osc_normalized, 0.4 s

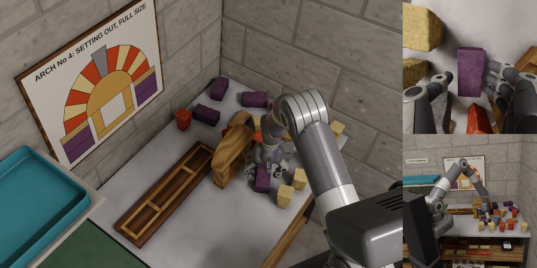R 602 -96 67, 0 0 -100, 55 83 0, 69, tips 0 -47 176, 30 45 178, 0 45 178, -30 45 178. Base. Camera -118 476 1376, 59 -25 -77, -40 -92 -1

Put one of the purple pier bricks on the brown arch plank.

[-0.003, -0.004, -0.172, 0.000, 0.000, 0.000, 0.42, 0.000, 0.077, 0.000, 0.000, -0.076, 0.000, 0.000, -0.076, 0.000, 0.000, -0.076, 0.000, 0.000, 0.000, 0.000]
